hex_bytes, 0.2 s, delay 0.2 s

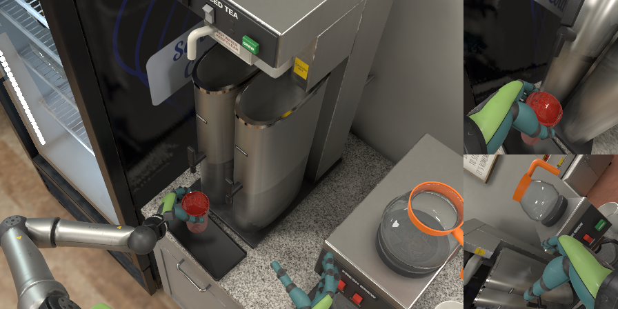R 159 1049 415, -22 0 97, 96 18 22, 96, tips 15 -12 123, 21 106 124, 4 106 125, -13 107 122, -28 104 102. L -82 1421 735, 77 59 25, 28 5 -96, 70, tips 15 -1 125, 21 -87 126, 4 -84 126, -12 -83 122, -28 -85 109. Camera 2442, 1 84 54, 100 -2 0

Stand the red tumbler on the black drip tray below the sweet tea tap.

8008008008008008000008008008008008008008008008008008008008008008007E97C37FA8008008006DE800800800800800800800800800800800800800800800
